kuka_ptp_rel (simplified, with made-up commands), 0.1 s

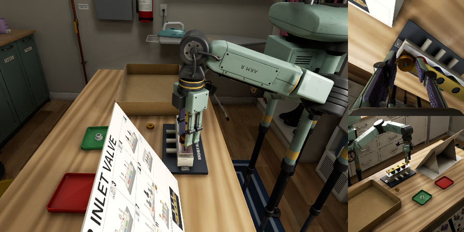R joints -95 108 72 98 69 105 138, 574 323 1006, 0 0 -100, 55 -84 0, 36. Torso joints 612. Base. Camera 638 844 1383, -4 -85 -52, -100 2 4

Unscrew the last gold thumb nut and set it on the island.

; hold
